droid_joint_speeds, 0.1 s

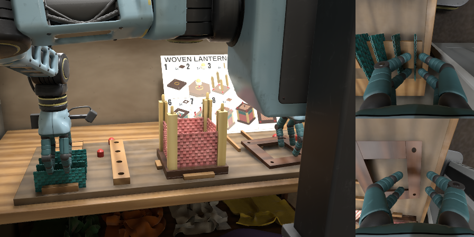R joints 102 34 -129 123 -101 58 79, 350 -113 69, 2 0 -100, -98 -19 -2, 46, tips 19 -31 131, 19 31 131, -19 31 131, -19 -31 131. L joints 92 111 -114 117 79 -71 12, 283 490 80, 0 0 -100, -100 -6 0, 14, tips 18 15 131, 19 -15 131, -19 -14 131, -19 15 130. Torso joints 734. Base. Camera -502 333 414, 95 -14 -28, -15 -99 0

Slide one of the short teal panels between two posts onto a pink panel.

[0.00, 0.00, 0.00, 0.00, 0.00, 0.00, 0.00, 0.59, 0.000, 0.000, 0.000, 0.000, 0.000, 0.000, 0.000, 0.000, 0.000, 0.000, 0.000, 0.000, -0.02, -0.01, -0.01, -0.01, 0.00, 0.03, 0.00, 0.95, 0.000, 0.000, 0.000, 0.000, 0.000, 0.000, 0.000, 0.000, 0.000, 0.000, 0.000, 0.000, 0.000, 0.000, 0.000, 0.00]
